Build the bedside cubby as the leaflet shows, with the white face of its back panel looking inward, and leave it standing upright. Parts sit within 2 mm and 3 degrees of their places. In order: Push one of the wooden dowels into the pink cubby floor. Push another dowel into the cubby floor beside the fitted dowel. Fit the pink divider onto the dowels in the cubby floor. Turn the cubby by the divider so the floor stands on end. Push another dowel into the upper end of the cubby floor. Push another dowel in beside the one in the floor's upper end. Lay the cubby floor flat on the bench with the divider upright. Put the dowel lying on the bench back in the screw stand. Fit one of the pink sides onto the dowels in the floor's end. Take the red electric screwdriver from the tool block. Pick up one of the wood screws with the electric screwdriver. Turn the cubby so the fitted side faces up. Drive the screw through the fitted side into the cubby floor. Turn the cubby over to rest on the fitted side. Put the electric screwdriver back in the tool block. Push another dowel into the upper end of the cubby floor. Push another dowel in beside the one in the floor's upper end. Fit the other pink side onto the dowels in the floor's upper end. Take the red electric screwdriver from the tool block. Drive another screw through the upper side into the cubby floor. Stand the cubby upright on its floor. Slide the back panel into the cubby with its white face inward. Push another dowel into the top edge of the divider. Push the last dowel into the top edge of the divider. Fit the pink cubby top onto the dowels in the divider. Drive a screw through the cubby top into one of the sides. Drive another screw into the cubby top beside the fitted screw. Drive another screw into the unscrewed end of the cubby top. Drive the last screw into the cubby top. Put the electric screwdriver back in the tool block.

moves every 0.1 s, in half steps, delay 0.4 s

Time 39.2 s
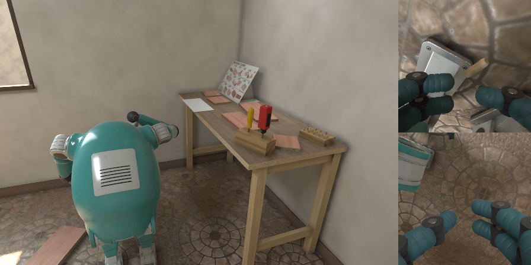C524 R396690591497599486436509576014t500484645i512515646m488515647e453670632 L370805534510591459571523567018t500518629i512483630m488483630e304708558

hold
hold
L500502500
L501504498498502499500
hold
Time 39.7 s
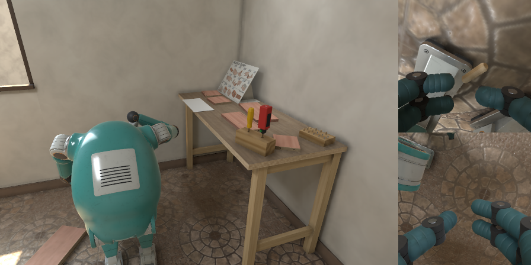C524 R396690591497599486436509576014t500484645i512515646m488515647e453670632 L370806534510591459571523567018t500518629i512483630m488483630e304708557

hold
Le493510477
Le488520452
L501502498e487524441
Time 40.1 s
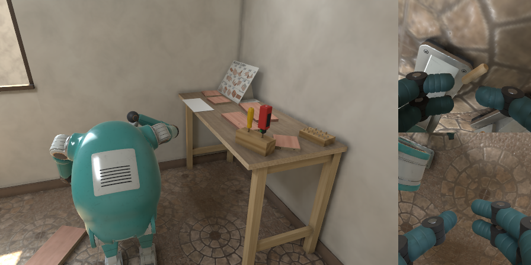C524 R396690591497599486436509576014t500484645i512515646m488515647e453670632 L370806534510590458571523566018t500518629i512483630m488483630e305708557

Le492522439
Le496516453
hold
hold
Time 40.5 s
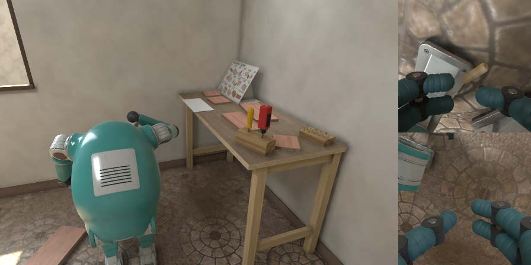C524 R396690591497599486436509576014t500484645i512515646m488515647e453670632 L370806533510590458571523566018t500518629i512483630m488483630e303712549

hold
hold
L500500500501500498500
L500500500502500492500
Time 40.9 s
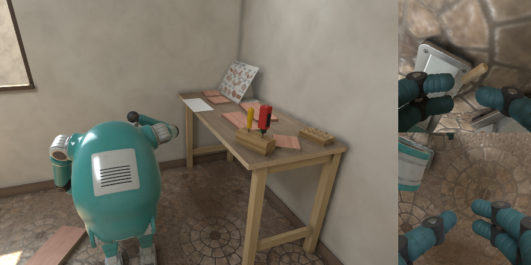C524 R396690591497599486436509576014t500484645i512515646m488515647e453670632 L370807533510590458571523566018t500518629i512483630m488483630e303714543

L501500498502500486500
L500502500e488500484
L502502501499500496500e497508470
Le502512463
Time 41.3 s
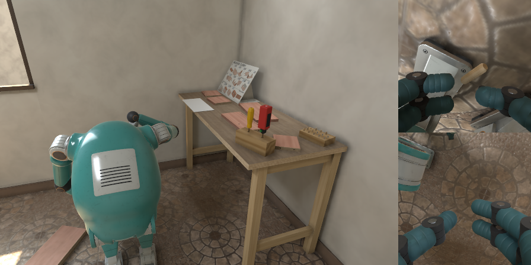C524 R396690591497599486436509576014t500484645i512515646m488515647e453670632 L370807533512590459572521566018t500518629i512483630m488483630e302714543

hold
hold
hold
hold
